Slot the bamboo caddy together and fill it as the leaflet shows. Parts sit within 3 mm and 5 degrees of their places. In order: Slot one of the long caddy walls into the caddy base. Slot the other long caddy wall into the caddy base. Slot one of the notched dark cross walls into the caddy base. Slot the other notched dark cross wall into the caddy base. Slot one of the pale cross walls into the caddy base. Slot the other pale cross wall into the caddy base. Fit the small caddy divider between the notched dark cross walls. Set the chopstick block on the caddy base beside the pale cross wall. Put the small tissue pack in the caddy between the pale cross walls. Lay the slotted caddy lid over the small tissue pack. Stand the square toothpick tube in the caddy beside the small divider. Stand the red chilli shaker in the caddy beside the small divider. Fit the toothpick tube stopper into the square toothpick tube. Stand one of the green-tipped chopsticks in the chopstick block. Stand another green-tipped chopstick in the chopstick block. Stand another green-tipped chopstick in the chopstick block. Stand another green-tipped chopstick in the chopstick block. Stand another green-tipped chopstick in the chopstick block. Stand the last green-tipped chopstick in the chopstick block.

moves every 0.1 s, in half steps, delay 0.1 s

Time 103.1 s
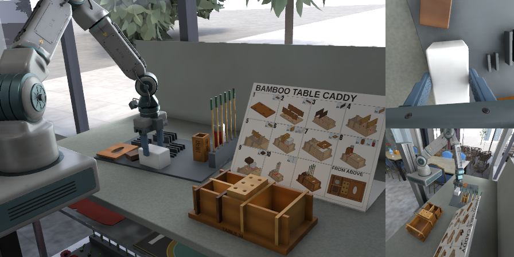C518 R458622563499600501565500576057e409492549

R508460490500502500500e485478486
R524450469500512500500e494472478
R540450450500526500500e508472474
R554450435500534500500e520472471
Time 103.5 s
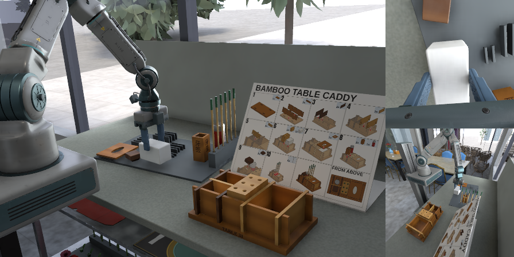C518 R460615560499600501568500574057e407488546

R558448425500536500500e525474471
R560450422500536500500e527478472
R562454421500536500500e529484475
R565460421500536500500e534490479
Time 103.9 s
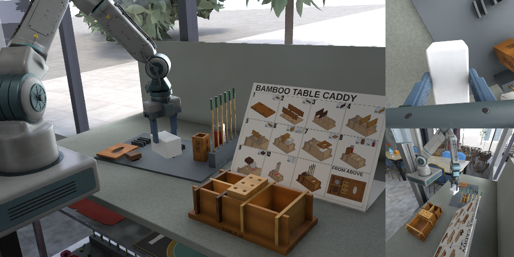C518 R472605545499600501584500554057e412482540

R565466419500536500500e541496482
R567474418500536500500
R566482416500536500500
R568490415498536501500
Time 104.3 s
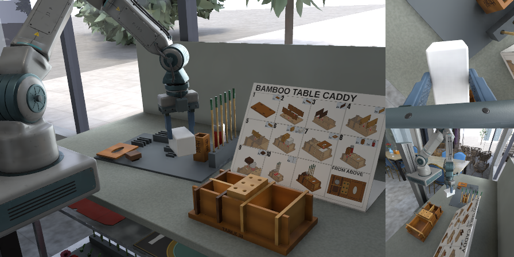C518 R486597528499600502595500530057e421481535

R569494414498536501500
R570498415500536500500
R568500415499536498500
R568500415499536498500e569534482
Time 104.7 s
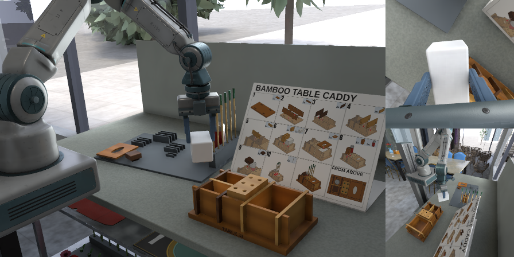C518 R501596509499600502600501503057e435485532

R568500415500536500500e569538479
R569500416500536500500
R569500414499536498500
R569500414499536498500
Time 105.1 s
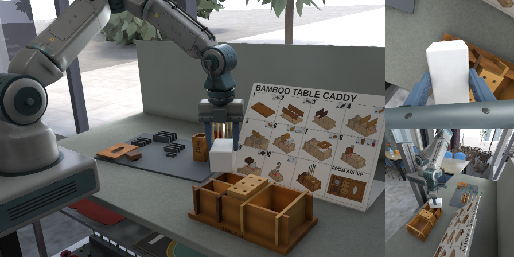C518 R516596491499600502597501477057e450492527

R569500414502536499500
R569500414502534499500
R566502416499534498500e562548451
R561504426499532498500e555550455
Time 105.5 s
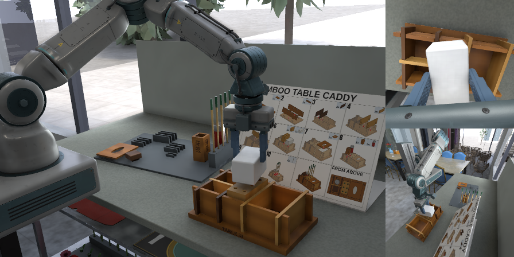C518 R530596473500600502588501452057e464500516

R552508438499528498500
R534518459500518500500
R515526482
R503520498
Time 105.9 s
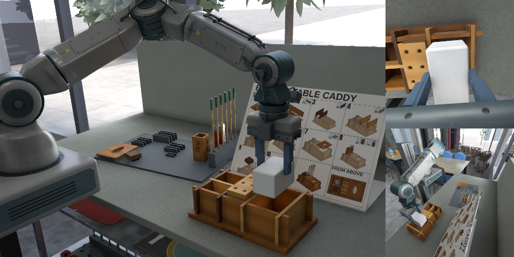C518 R541598459500600502576501436057e474510507

hold
R499500498499500498500
R500498500
hold
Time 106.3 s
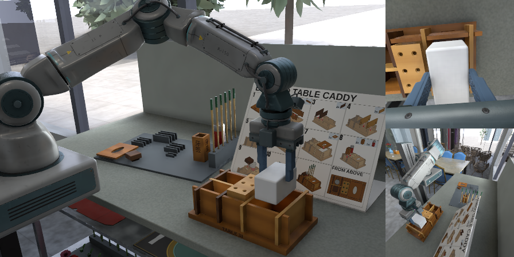C518 R542601459500600502576501435057e475511507

hold
hold
R498508497501500502500
R498516497499500503500
R500524496499500503500
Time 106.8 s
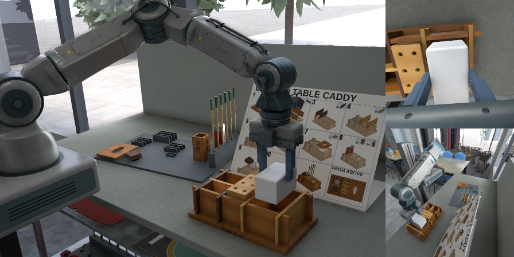C518 R541601459500600502576501435057e475511506

R499528498
R499542498
R500554500
R501556502
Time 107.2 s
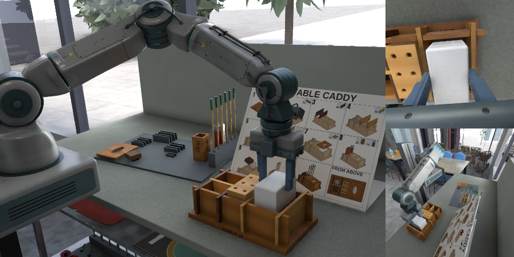C518 R541608458499600502576502435057e477515506

R500552500
R500540500
R500528500
R500512500e503514505
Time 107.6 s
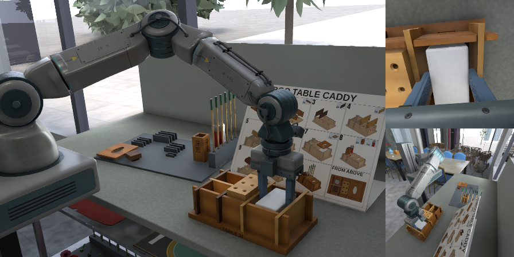C518 R541619458499600502576502435057e479521505

Re502508503
hold
R500500500
R500500500500500500503
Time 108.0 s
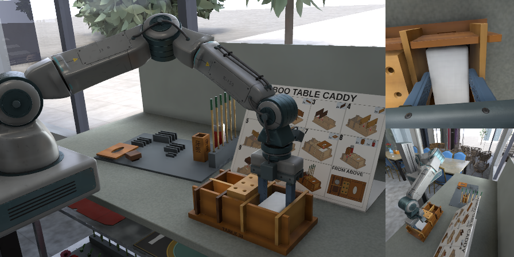C518 R541621458499600502576502435057e480523505

hold
hold
hold
R500482500
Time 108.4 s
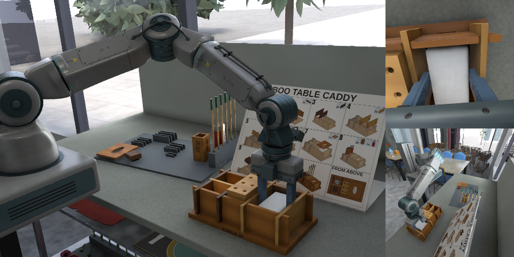C518 R541621458499600502576502435060e480523505

R498464501
R498452501
R497452502500498500500
R486458515500490500500
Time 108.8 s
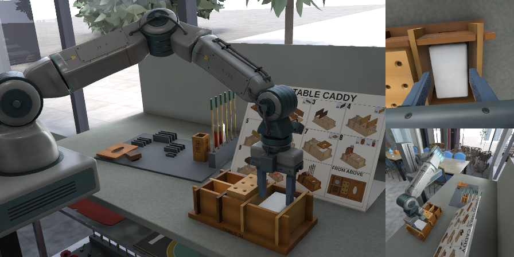C518 R541614458499600502576502435060e478519506

R475466529500480500500
R463474543500470500500
R456480550500464500500e462462542
R451484555500460500500
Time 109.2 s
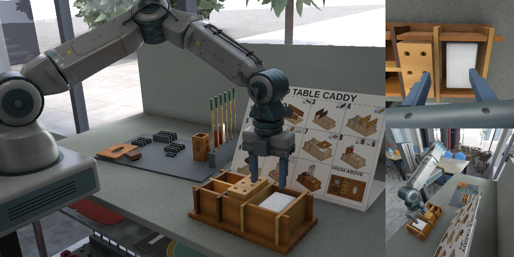C518 R537607464499600502584502446060e473510510

R451484555498460501500
R453484554498462501500
R453484554501462502500
R451484555501460502500
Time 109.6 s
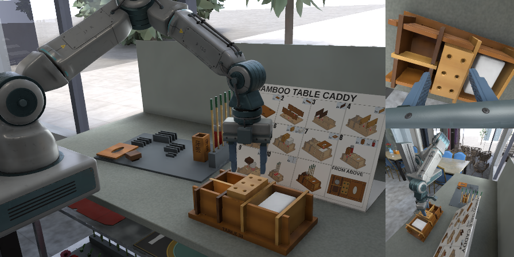C518 R526603475499600501596501472060e463502519

R451484555500460500500
R451484555500462500500
R453484554500462500500e450466521
R453486554500462500500
